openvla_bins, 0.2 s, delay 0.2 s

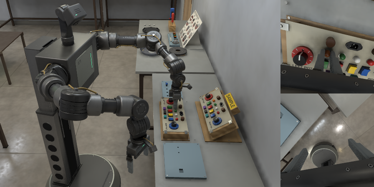R -7 296 1179, 0 84 54, -54 45 -71, 110. L 224 79 1728, 0 84 54, -2 54 -84, 14. Camera 1069, 0 -84 -54

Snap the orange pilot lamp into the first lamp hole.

128 128 128 128 128 128 255 127 131 130 128 128 128 1
